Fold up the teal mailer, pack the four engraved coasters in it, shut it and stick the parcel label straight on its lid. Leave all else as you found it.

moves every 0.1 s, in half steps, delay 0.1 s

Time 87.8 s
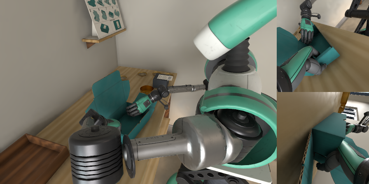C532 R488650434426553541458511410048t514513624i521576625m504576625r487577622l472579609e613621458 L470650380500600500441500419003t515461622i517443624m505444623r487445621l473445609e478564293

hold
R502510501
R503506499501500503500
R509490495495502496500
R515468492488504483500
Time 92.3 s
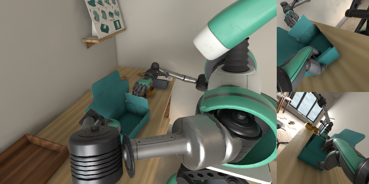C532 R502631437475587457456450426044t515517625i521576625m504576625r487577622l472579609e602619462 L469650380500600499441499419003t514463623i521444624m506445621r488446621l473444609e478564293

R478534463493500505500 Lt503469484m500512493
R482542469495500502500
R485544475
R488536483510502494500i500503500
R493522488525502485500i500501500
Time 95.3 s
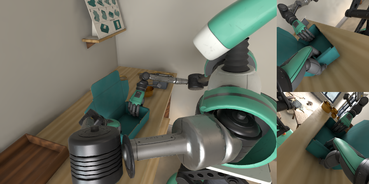C532 R498651430498600495456495410020t515532623i521566625m504566624r487565622l473568609e588618463 L469650380500600499441499419003t515463623i522444624m505445621r487446621l473445609e478564293

R502498505485500508500t501512497i500491498m500496500
R501500503491500505500t501513496i500490497m500496499r500498500l500498500
Rt502515496i499488497m500494499r500497500l500497500
R501502498506500496500t502516495m500494498
R499504497515500492500t502517494i500488496r500497500
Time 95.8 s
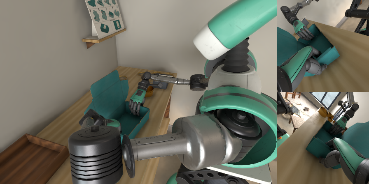C532 R498651430494599487456486411013t515534623i521563624m504563624r487562622l473563609e591619462 L469650380500600499441499419003t515463623i522444624m505445621r487446621l473445609e478564293

R498504495518500491500t502519493i500488496m501494498r500497500l500498500
R495504496517498493500t502520493i500488496
R486502497512490495500t503521492i499488496 L503502495502492501500
R476500499504484497500t503523491i499488496m500495499r500498500l500498500 L505502489502484501500
R481500498500488500500t503523490l500498500 L506502492500486500500t505469484m500511494
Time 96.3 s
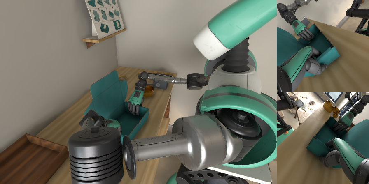C532 R496651431500600500460500408006t515537623i521558623m505558623r487559622l473561609e586617463 L469650379499600500444499417003t515463623i522444624m505445621r487446621l473445609e478564292

Rt503523490i500490496m500496499r500498500l500498500
R499502497t503525489i500488496m500495498r500498500l500498500
Rt503526488m500494498
Rt502520492i499490497m500496499 Lt504476490i499510496m499510495r501502499
R497502496t501507498i499497499m500499500r500500499 L501504503t501491498i500504499m499503499r500501500
R496502498t500499500i500501500m500501500r500501500l500502500 L499504502500502500500t500501500i500499500m500499500r500499500
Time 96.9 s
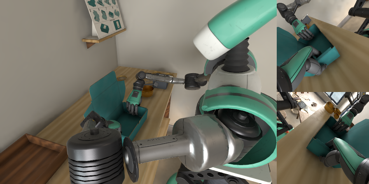C532 R495651431500600500463500407004t515538623i521557624m504556624r487556622l473558609e582617462 L470650378499600499448499415003t516463623i522444624m506446621r488446621l473445609e479563290

R497502501i500502499m500502499r500502500l500503500 Lt500501500l500498500
Rt500499499i500502499m500503499r500503500l500504500 Lt500501499i500498500m501498500r500497500l500497500
Rt500499500i500502500m500503500r500504500l500503500 Lt500501499i500498500m500497500r500497500l500496500
Rt500495500i500506501m500506501r500507500l500506500 Lt500506500i500494500m500493501r500492500l500493500
Rt500492500i500507501m500506501r500509500l500508500 Lt499508500i500492500m499490502r500490501l499489500
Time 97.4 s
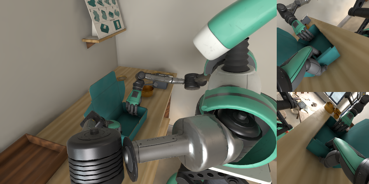C532 R494652431500600500463500407010t515534623i521559623m504559623r487559622l473562609e582617462 L470651379499600499447499415009t516467623i522442625m506443622r488444621l473442609e479563291

R500498500t500494501i500505501m500505501 L500496500t499507501i499493501m499492503r500491501l500491500
R500478500500502500500t500496501m500503501 L500476500500496500500t499503501m498496502l500494500
R503454499500504500500i500501501m500502501 L498454499500494500500r500497500
R503444499500506500500 L499444497500496500500t500499500i500499500m499500501
R502444501500506500500i500501500 L501444498501496498500
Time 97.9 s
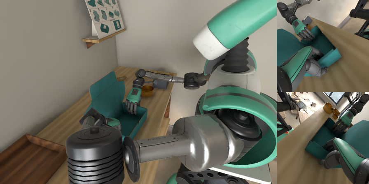C532 R494646431500600500462500407025t515526624i521566625m504566625r487568622l473570609e581615463 L469645378499600499449499414026t515474624i521433626m504433625r488433621l473431609e480561289

R505450507500506500500 L497452492501494498500
R509462513500506500500 L492462485500492500500
R511486519500506500500 L490486480500492500500
R509508518500504500500 L491508482m500499500
R505520512 L495522488
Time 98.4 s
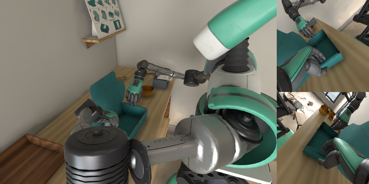C532 R496635434499600500457500410026t515526624i521567625m504567625r487568622l473570609e582612466 L468634376499600500454500411025t515474624i521433625m504433625r488432621l473431609e483556283

R502524505 L497524496
R500530504 L499528497498498499500
R500534504 L499534497
Rm500500502 L497534496
Ri501500501m500501503 Lm500497502
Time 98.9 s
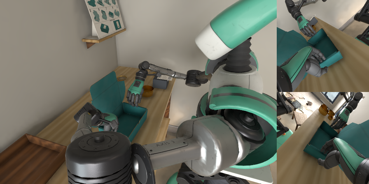C532 R496637434497600499456498410026t515526624i521567625m504567623r487568622l473570609e584613466 L468636375500600502456501410024t515474624i521433625m504434624r488432621l473431609e483558282

R501530507m500501504
Li500499501m500496503
Rm499502505
Ri500498500m499502505 Lm500496504
Rm499502505 Li500499501
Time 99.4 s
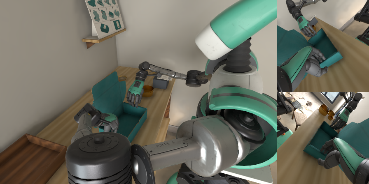C532 R496637434497600499456497410026t515526624i522568626m504566623r487568622l473570609e584613466 L468636375500600502456502410025t515474624i521433625m504434623r488432621l473431609e483558282

R501528507504502493500i499498499m500503505 Lm500495504
R500520509m500504505 L497520496
R500508509m500504505 L497508496m500495504
R501490507 L497490496m500495504
R505470507502500496500 L501470494498502499500
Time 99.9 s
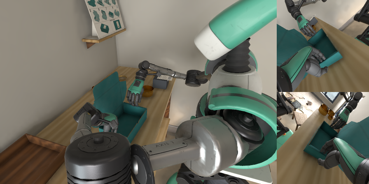C532 R497636435499600499456499410026t515526624i521566625m504568627r487568622l473570609e584613466 L467635374500600501456501410026t515474624i521432626m504432626r488432621l473431609e483558282

R522446513492500503500i500501500m500501500 L506444478506502496500m500499500
R540434517486500506500m500498497 L510434461514500494500m500503498
R532458511488500505500e528484516 L510456469512500495500m500504497
R512488503 Le506496487
Rm500499499 L497504501
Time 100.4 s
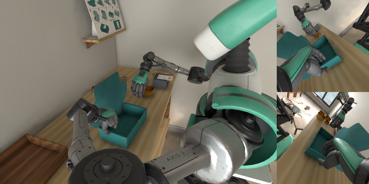C532 R503623438495600492456491411026t515526624i521567625m504568626r487568622l473570609e589609470 L469623368503600508455509411026t515474624i521432626m504433625r488432621l473431609e488557272

hold
hold
hold
L503500499
R502502501 L504500497
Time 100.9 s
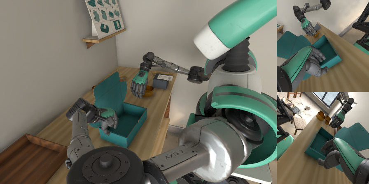C532 R502624438496600492456491411026t515526624i521567625m504567625r487568622l473570609e589609469 L469623369504600508455508411026t515474624i521432626m504433625r488432621l473431609e488556272

L504502497
hold
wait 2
Rt500497501i501504501m500502500r501499500 L500502500
Rt500487502i501515503m500510502r501493497l500497499
Rt500474501i502526502m501523502r502475478l504481491
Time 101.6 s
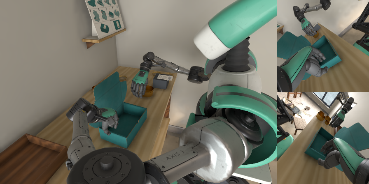C532 R502624438496600492456491411027t515526624i521568625m504567625r487568622l473570609e589609470 L469623368504600508455508411026t515474624i521432626m504433625r488432621l473431609e488556272

Rt500468498i502528499m502531500r502474461l507469472
Rt500474497i502523496m502528498r502483454l505476459
Rr501496471l502490465
Rr500500488l500500479
Rl500500494
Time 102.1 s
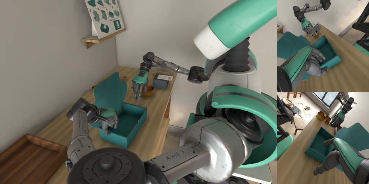C532 R502624438496600492456491411096t515489623i524604625m506604626r490539572l479538568e589609470 L469623368504600508455508411026t515474624i521432626m504433625r488432621l473431609e488556272

Rr500500498l500500498
Rr500500498l500500498
Rr500500498
Rr500500498
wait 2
Rr500501499
R511502510500506500500 L497498483500498500500
R540506537501518498500 L487486445503492499500
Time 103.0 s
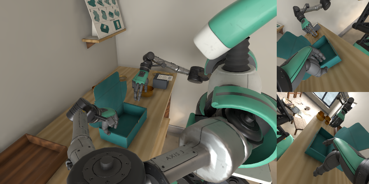C532 R502624438496600492456491411096t515488623i524606624m506606625r490540567l479539560e589609470 L469623368504600508455508411026t515474624i521432626m504433625r488432621l473431609e488556272

R565506558502530496500 L479476412505486498500
R575506565502536496500 L477470397505484498500
R574508567501536498500 L477472396505484498500
R571508568502536496500e605462495 L475474396505486498500
R570508567502534496500e589490477 L474472398504486497500
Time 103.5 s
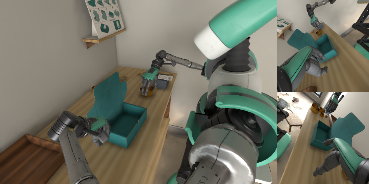C532 R520625455495600494431493428096t515488623i524606624m506606625r490540566l479539560e619599472 L463615344503599513468514406026t515474624i521432626m504433625r488432621l473431609e506565251

R570508567502534496500e572518462 L474474398504484497500
R573508569503536495500 L474472398504484497500
R575510570503536495500 L475472396504486497500
R574510572503536495500 L474472398504486497500
R574510572503536495500 L472472397504484497500
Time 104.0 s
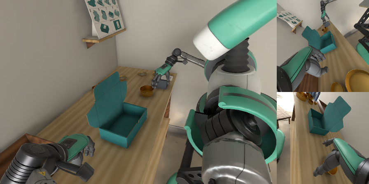C532 R539626474496600497411495455096t515488623i524606624m506606625r490540566l479539560e636607459 L456607317503598519482519404026t515474624i521432626m504433625r488432621l473431609e519574243

R572510571502536496500 L478478413503488499500
R573510569502536496500 L490490453500494500500
R572510571501536494500 L495498487
R574510572500536496500e519504474
R562510559502532496500
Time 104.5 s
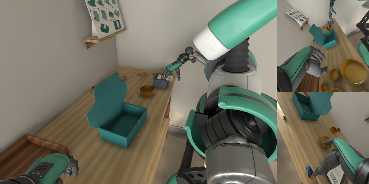C532 R557627491498600500401498484096t515488623i524606624m506606625r490540566l479539560e641612451 L453603302502598521489521403026t515474624i521432626m504433625r488432621l473431609e522576242

R533508532
hold
R500504500 L500502500
R500504500498502499500
hold
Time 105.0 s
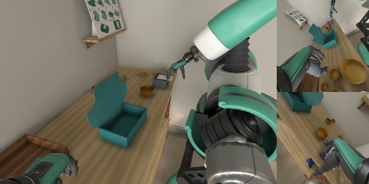C532 R566628499500600501400500498096t515488623i524606624m506606625r490540566l479539560e643612448 L453603302502598520489520403026t515474624i521432626m504433625r488432621l473431609e522575242

R500502500500500500500
hold
hold
R498504499 L497502501
R497504501
hold
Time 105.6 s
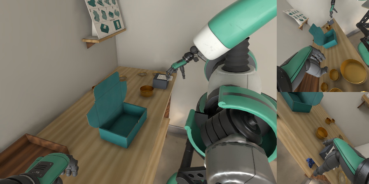C532 R566628499500600500400500499096t515488623i524606624m506606625r490540566l479539560e643612448 L452603303502598520489520403026t515474624i521432626m504433625r488432621l473431609e522575242

hold
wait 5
L499502502503500499500
L499498506504500500500
L497494512507500504500
L495490515512498503500
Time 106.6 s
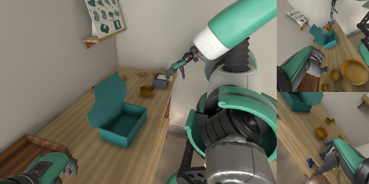C532 R565628499500600500400500499096t515488623i524606624m506606625r490540566l479539560e643612448 L452603303502598522489522403026t515474624i521432626m504433625r488432621l473431609e522575242

L495488520516498503500
L492484525519498507500
L489478528521496508500e504490495
L486474529525494508500e504484495
L484470532528494507500e501488498
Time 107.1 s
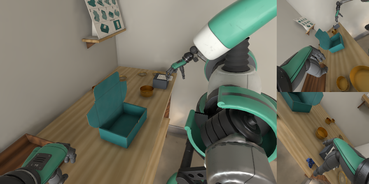C532 R565629499500600500400500499096t515488623i524606624m506606625r490540566l479539560e643612448 L449597311496592538490538408026t515474624i521432626m504433625r488432621l473431609e522574242

L479464534530492508500e499490497
L475462532532488507500e499490497
L472460531532484507500e502488496
Re502496501 L466458528532480507500e501484498
L461458525533478505500e499486502
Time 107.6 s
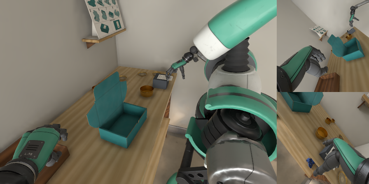C532 R565628499500600500400500499096t515488623i524606624m506606625r490540566l479539560e643612448 L443587320486579560495559420026t515474624i521432626m504433625r488432621l473431609e522571242

Re502498501 L455462520532474502500e497486501
Re504498502 L448464515531470500500e497484501
L444474510529466496500e496486505
L440482504526462493500e498484504
R500500500 L437492496521460488500e496486503
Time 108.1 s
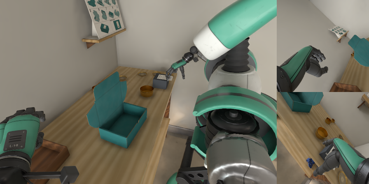C532 R565629499500600500400500499096t515488623i524606624m506606625r490540566l479539560e644611448 L429576326468559574512580441026t515474624i521432626m504433625r488432621l473431609e521567242

L438508490517460484500e493488505
L438524485513458478500e490486506
L442546483509458473500e490488506
L449560482502458468500e490488506
L444568477493456470500e481498511
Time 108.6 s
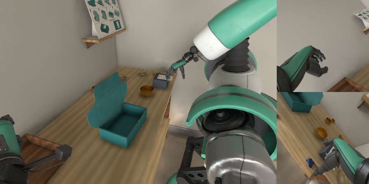C532 R565628499500600500400500499096t515488623i524606624m506606625r490540566l479539560e644611448 L412579323451556567545582464026t515474624i521432626m504433625r488432621l473431609e519564243

L436554471476458481500e476510513
L437542465460464487500e471524515
L449534464453472486500
L471546468455484478500
L492552467458496473500
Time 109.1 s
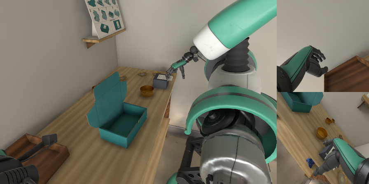C532 R565628499500600500400500499096t515488623i524606624m506606625r490540566l479539560e644611448 L396594313446578531571562467026t515474624i521432626m504433625r488432621l473431609e512568247

Re499500502 L512554466459508469500e486528511
L527552467462518468500e492528507
L541556466467526466500e496522505
L547540472476532468500e496518505
L553534479481540471500e498518504
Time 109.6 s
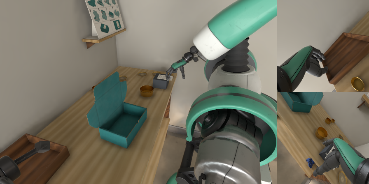C532 R565628499500600500400500499096t515488623i524606624m506606625r490540566l479539560e644611448 L401608303472596504579525444026t515474624i521432626m504433625r488432621l473431609e508574249

L556526485488546474500e497522505
L559518489493548479500e497524505
L558512490500548482500e501518503
L555506491504548487500e502514501
L551500491507548490500e501516503
